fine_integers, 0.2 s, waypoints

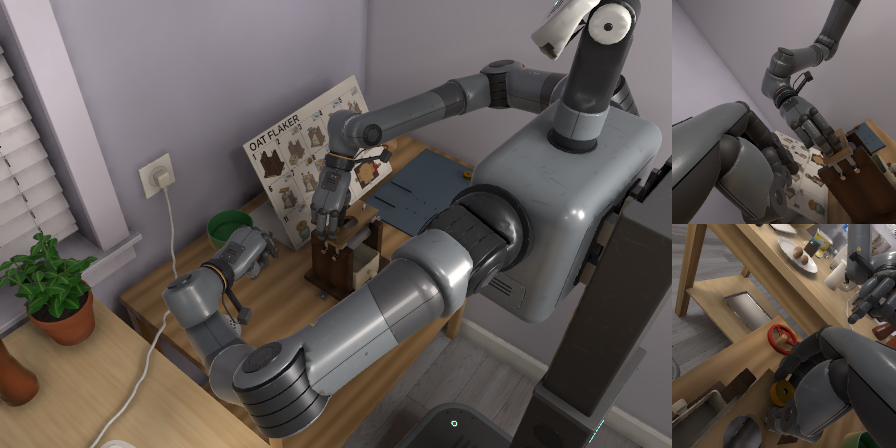R 456 62 189, 1 -1 -100, -32 95 -1, 31, tips 17 23 124, 26 70 125, 6 71 125, -13 41 66. L 459 240 245, 16 -65 -74, -18 72 -67, 0, tips 23 -44 80, 24 -48 124, 6 -44 75, -13 -40 67. Base. Camera -180 725 1090, 50 -52 -69, -72 -69 0
45629,6195,18911,-5120,30943,-208,3091,1677,2303,12367,2563,7008,12456,560,7079,12479,-1315,4062,6613,45909,24016,24495,-3519,28347,-10906,0,2328,-4418,8035,2353,-4777,12405,560,-4386,7482,-1311,-4032,6679,0,0,0

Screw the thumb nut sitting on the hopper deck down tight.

45644,6364,19096,-12336,28859,-72,3117,1666,2231,12367,2535,7008,12453,560,7098,12486,-1338,4090,6595,45916,24077,24488,-3517,28345,-10915,0,2334,-4469,7998,2355,-4687,12382,560,-4333,7513,-1303,-3978,6627,0,0,5
